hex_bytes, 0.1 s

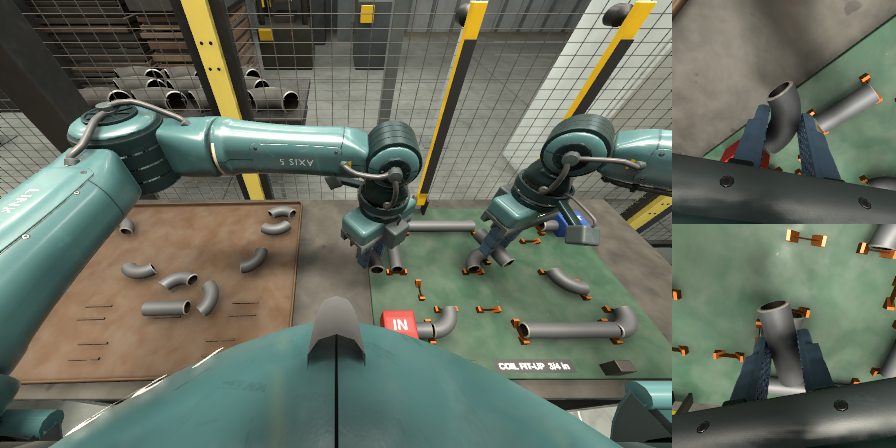R 295 379 276, -2 100 -1, -93 -2 -37, 26. L 63 378 254, -1 100 -1, 78 2 63, 28. Base. Head 0 49. Camera 472, 0 75 66, 100 0 0

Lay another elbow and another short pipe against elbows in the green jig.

8246D38128007FC8B7FCD7188948157F47F57B4FD5800800800800800
